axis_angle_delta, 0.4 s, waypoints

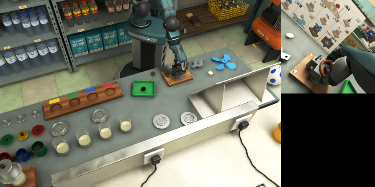R 391 377 881, 0 -1 -100, 67 74 -1, 52, tips 16 13 124, 24 80 125, 6 80 125. Base. Camera 1287 560 1784, -56 -26 -79, -42 91 0

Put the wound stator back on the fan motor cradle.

position: 0.0 0.0 -0.5; gripper: 5.0; thumb: -0.1 -0.1 0.0; index: 0.0 0.0 0.0; middle: 0.0 0.0 0.0
base: 0.0 0.0 0.0
